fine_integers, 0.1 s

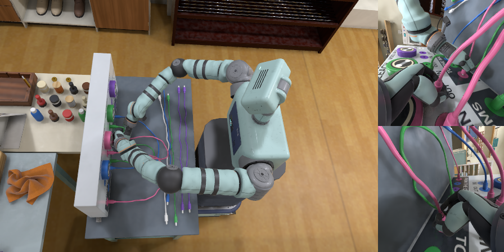R 580 -84 47, 57 0 -82, 0 100 0, 0, tips 15 29 89, 16 45 91, 5 37 58. L 600 -34 155, 58 0 -82, 0 100 0, 0, tips 17 -34 91, 16 -41 91, 5 -38 52. Base. Camera 414 456 1382, -13 -42 -90, -99 4 12
58015,-8394,4654,-20,25323,-12,0,1472,2906,8919,1579,4474,9110,532,3705,5803,60016,-3418,15469,-53,25287,16,0,1722,-3355,9065,1649,-4106,9102,534,-3818,5194,0,0,0

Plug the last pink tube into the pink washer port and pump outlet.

58988,-8373,4704,-12,25330,-11,16,1611,3851,8596,1782,3629,8599,529,3700,5594,60087,-3449,15462,-44,25315,27,0,1658,-4503,8373,1832,-3168,8410,542,-3785,5279,-16,1,0
